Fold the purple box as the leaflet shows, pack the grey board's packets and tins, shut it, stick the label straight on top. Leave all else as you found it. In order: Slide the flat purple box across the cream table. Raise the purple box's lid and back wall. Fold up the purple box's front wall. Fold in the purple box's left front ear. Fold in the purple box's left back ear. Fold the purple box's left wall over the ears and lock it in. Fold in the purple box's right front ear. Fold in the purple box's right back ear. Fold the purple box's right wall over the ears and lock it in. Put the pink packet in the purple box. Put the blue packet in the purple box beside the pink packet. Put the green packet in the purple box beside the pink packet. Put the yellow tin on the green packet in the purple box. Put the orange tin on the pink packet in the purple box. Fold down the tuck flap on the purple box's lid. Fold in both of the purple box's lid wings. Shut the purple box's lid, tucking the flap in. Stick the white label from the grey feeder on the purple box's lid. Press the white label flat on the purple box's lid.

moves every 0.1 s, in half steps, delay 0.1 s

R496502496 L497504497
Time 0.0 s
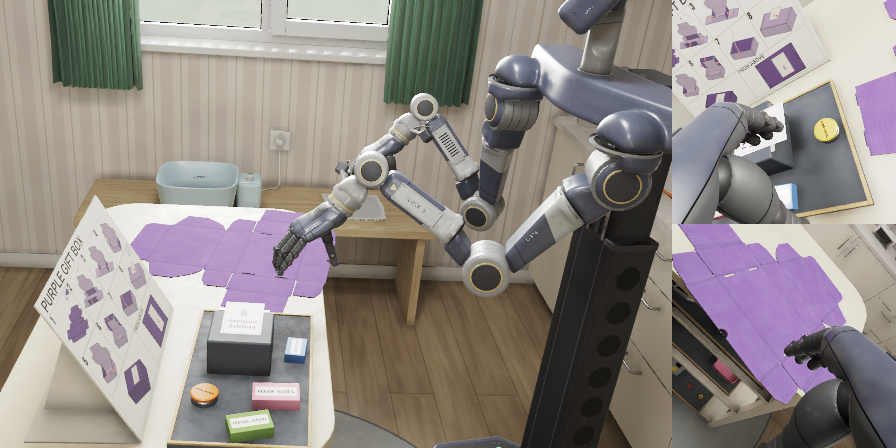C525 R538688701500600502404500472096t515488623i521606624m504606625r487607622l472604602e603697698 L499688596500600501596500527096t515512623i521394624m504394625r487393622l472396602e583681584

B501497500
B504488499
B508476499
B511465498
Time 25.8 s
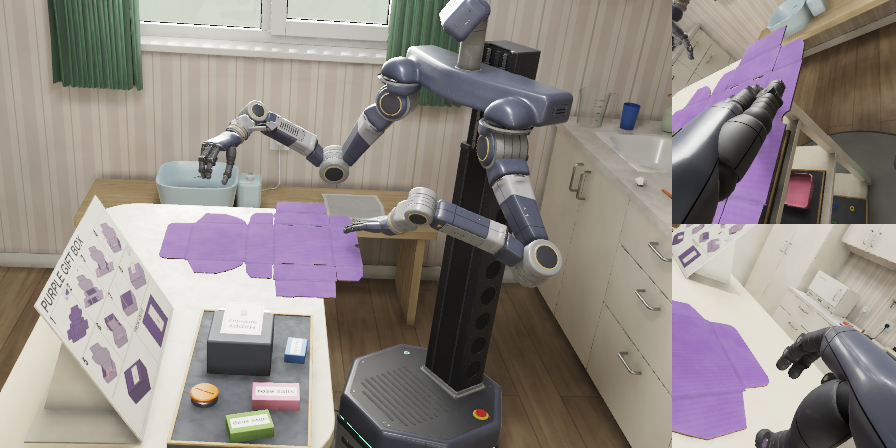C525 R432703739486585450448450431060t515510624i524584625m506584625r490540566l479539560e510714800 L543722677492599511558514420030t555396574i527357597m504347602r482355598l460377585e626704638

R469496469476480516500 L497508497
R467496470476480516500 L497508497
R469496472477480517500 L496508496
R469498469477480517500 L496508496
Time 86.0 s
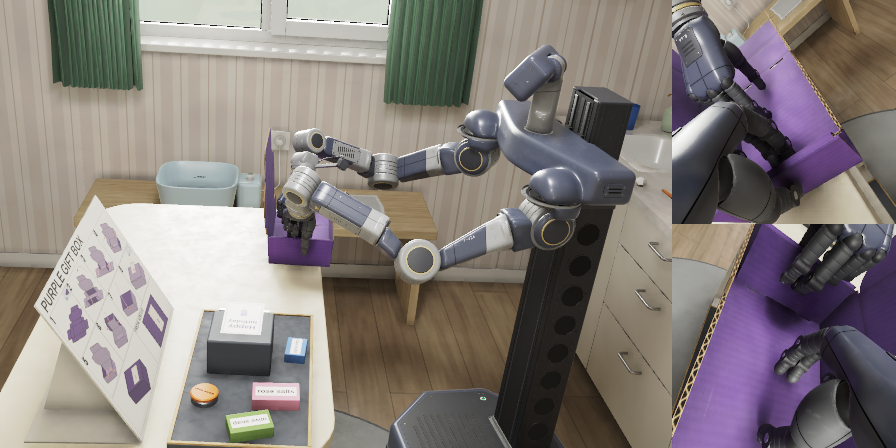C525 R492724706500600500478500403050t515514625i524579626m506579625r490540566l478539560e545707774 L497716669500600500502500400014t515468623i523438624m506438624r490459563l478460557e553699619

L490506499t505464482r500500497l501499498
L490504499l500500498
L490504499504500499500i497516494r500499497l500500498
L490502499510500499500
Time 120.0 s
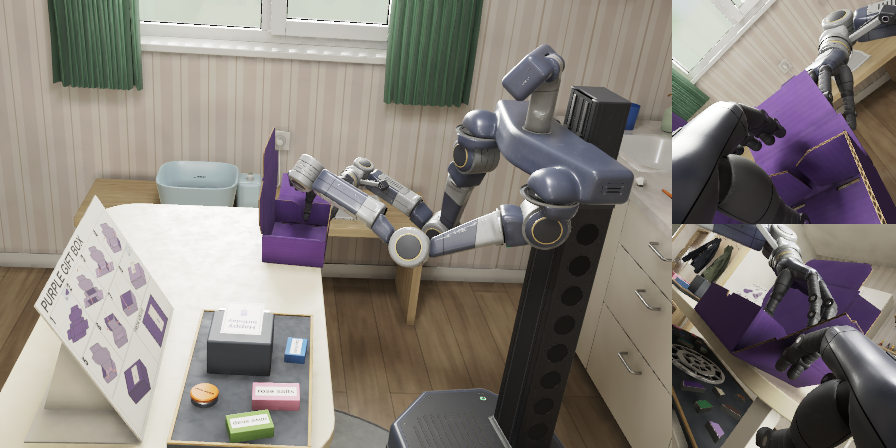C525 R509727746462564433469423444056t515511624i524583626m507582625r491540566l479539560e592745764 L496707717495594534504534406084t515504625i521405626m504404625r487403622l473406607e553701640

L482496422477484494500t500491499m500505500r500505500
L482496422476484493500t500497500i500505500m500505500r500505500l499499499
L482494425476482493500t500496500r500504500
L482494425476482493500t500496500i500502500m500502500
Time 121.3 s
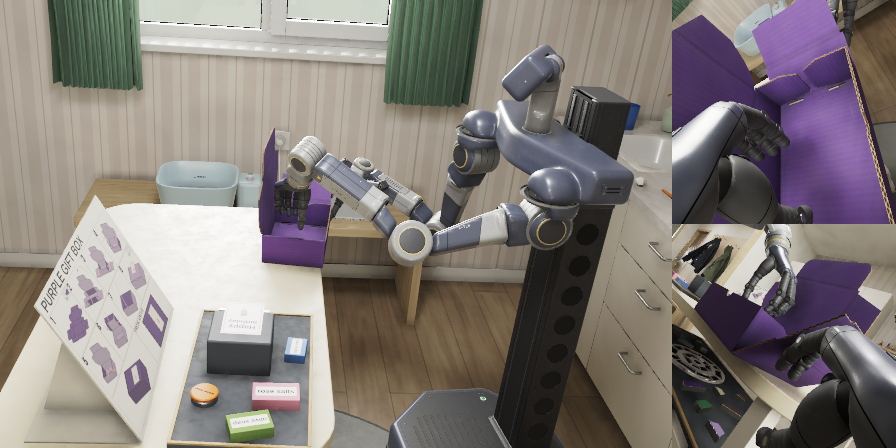C525 R509727746462564433469423444056t515511624i524583626m506582625r491540566l479539560e592745764 L491704684500600500529500404060t515490625i521416625m504416625r487415621l473417611e550692626

R500502497
L493502499
hold
hold
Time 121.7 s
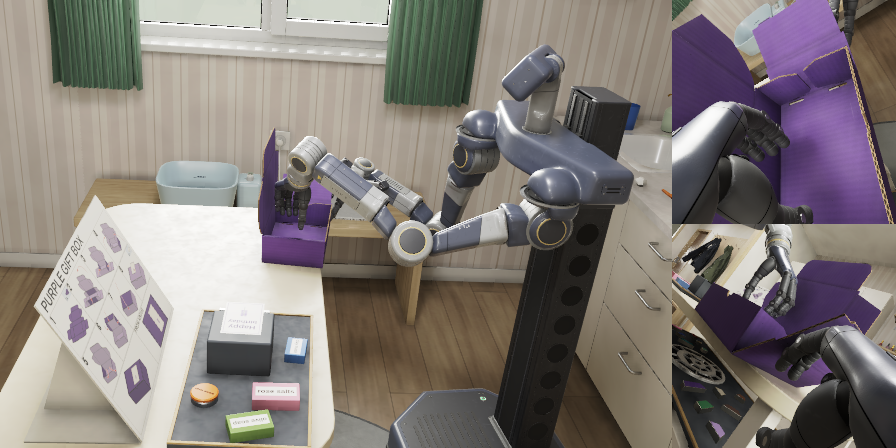C525 R510727746462564433469423444056t515511624i524583626m506582625r491540566l479539560e592745763 L491704684500600500529500404060t515490625i521416625m504416625r487415621l473417611e550692626

L483522497500508500500t500499500r500505500l499499498
L475544494500514500500t500489499i500505500m500503500l499501498
L476554496500510500500t500497500i500503500r500503500l499497499
L483556497500506500500t500490499i500506500m500504500r500501500l500501500
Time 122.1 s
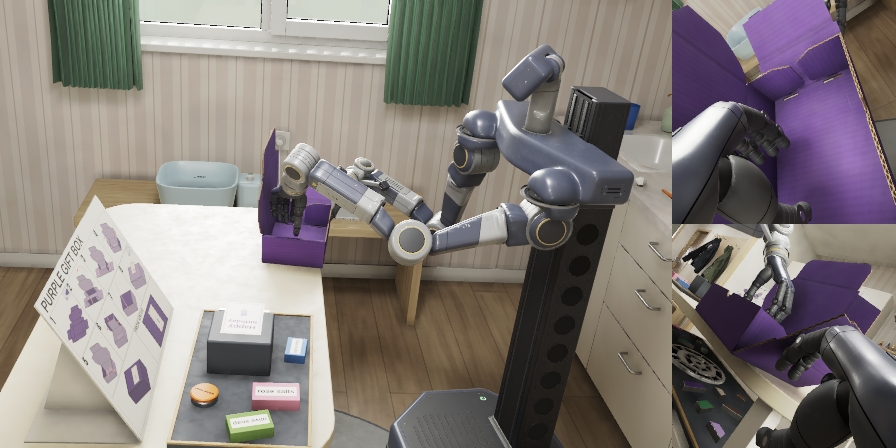C525 R510727746462564433469423444056t515511624i524583626m506582625r491540566l479539560e592745763 L489709684500600500524500403056t515488624i521417625m504417625r487419622l473417610e550692628

L489556500t502477496i500513499m500508499l500502500
L490554499t500502500i500501500m500502500e513534482
L493542499m500499500
L493528499
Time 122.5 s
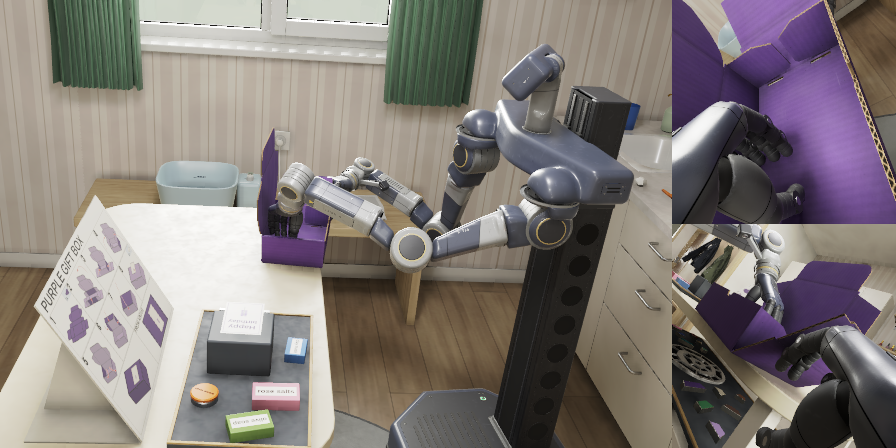C525 R510727746462564433469423444056t515511624i524583626m506582625r491540566l479539560e592745763 L488721683500600500521500402038t516476624i521425625m504423625r487420622l473418609e551696628

L493522499
R497498500 L490520499
R500478506496504501500e517504500 L492526497
R504458513490508504500 L492532497
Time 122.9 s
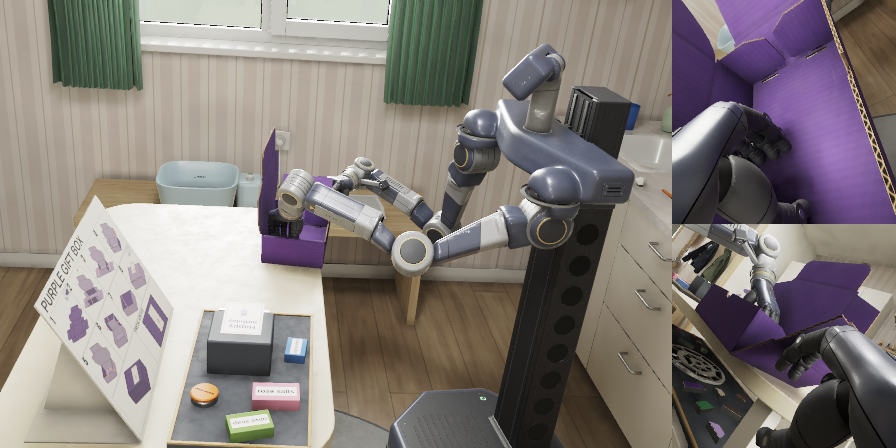C525 R510726746462564433469423445056t515511624i524583626m506582625r491540566l479539560e592745763 L488724684499600501521501402049t515486624i521422625m504421625r487420622l473418609e552699627

R506450514489508506500 L490534496i501498500
R504450510492506506500 Li501497500
R490456496496496501500
R477462480501484499500 Lt500499501
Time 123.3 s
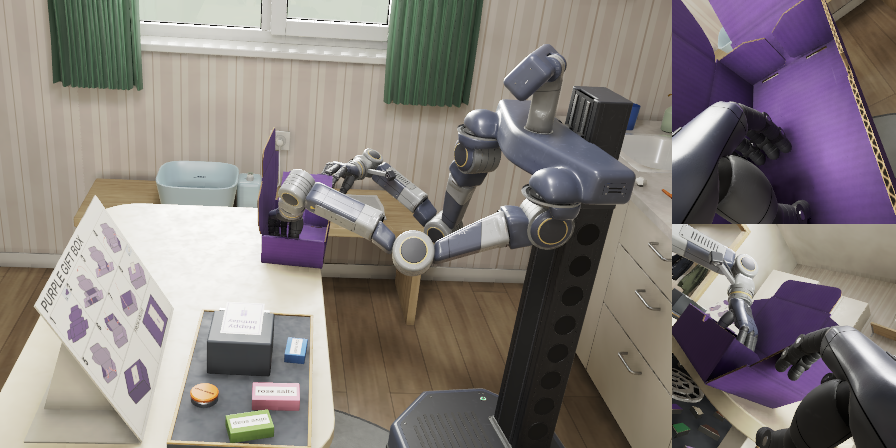C525 R512714749456558431469418451056t515511624i524582626m506582625r491540566l479539560e593745764 L488724684499600500521500402050t515486624i521422625m504421625r487420622l473418609e552698628

R469468472506474497500 Li500497501m499500501
R466470466506470497500 Li500496501
R460474460507468496500i500501499 Lt499499501
R458480458508468497500
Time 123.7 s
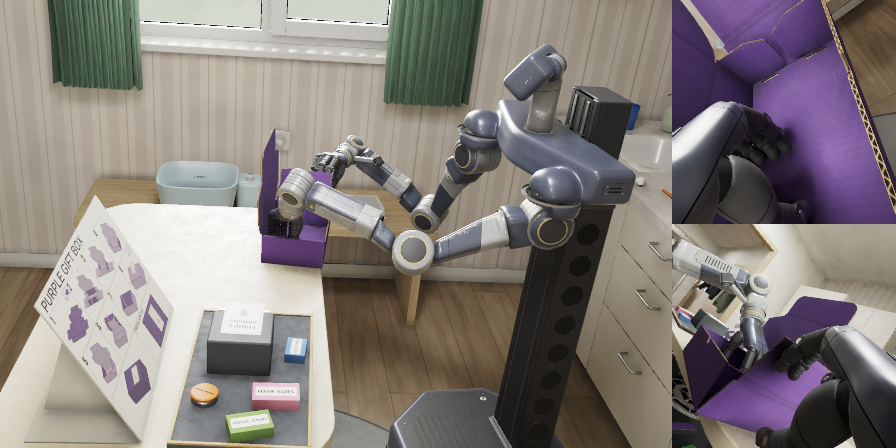C525 R507706742472561426478421443055t515511624i524581626m506582625r491540566l479539560e583738774 L488724684499600500521500402049t515486624i521423625m504421625r487420622l473418609e552698628

R453482456508470497500 Li501495501
R455484458508472497500e449454523 Lm500499500
R467492462507480499500 Li501495500
R479500467506488500500i500502501
